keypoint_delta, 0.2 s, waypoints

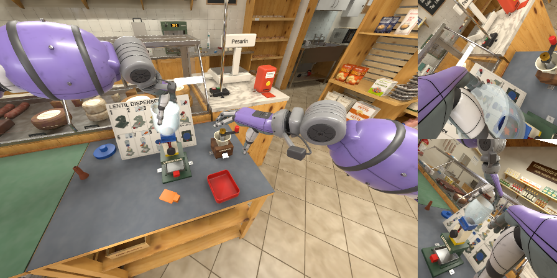R 67 279 324, -38 88 28, -70 -47 53, 96, tips 15 -12 123, 21 106 124, 4 106 125, -13 107 122. L -150 261 445, -16 98 8, -22 5 -97, 96, tips 15 12 122, 21 -107 124, 4 -99 126, -12 -96 122. Base. Head 0 41. Camera 595, 0 66 75, 100 0 0

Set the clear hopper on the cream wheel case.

R499500499503499501503500502t500500500i500500500r500500500 L490501505515500505509504483t499485503i499513504m500509500r500501500 B500500500 E498496
